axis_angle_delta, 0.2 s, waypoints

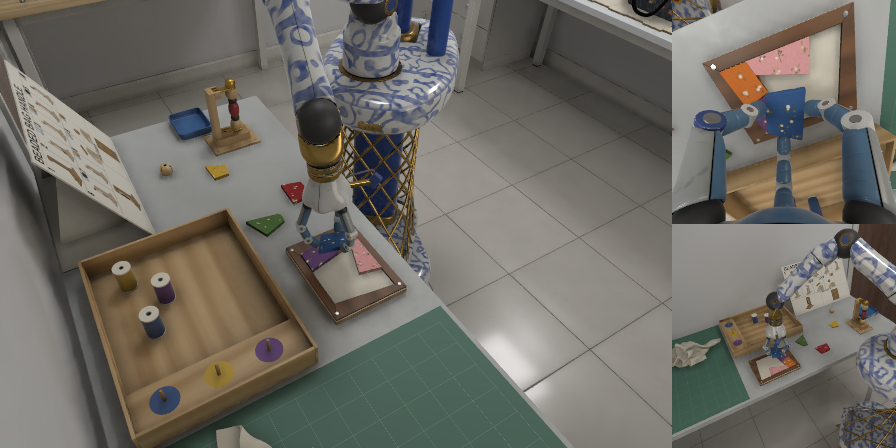R 583 39 82, 6 11 -99, 100 -8 5, 49, tips 0 -31 146, 29 17 146, -28 16 146. Base. Camera 1263 219 808, -69 -18 -70, -25 97 0

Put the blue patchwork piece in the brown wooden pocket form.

position: 2.3 5.3 -1.2; rotation: 0.16 0.64 0.75 11.3; gripper: 3.4; thumb: 0.0 0.4 -0.1; index: -0.5 -0.3 -0.2; middle: 0.4 -0.2 -0.1
base: 0.0 0.0 0.0
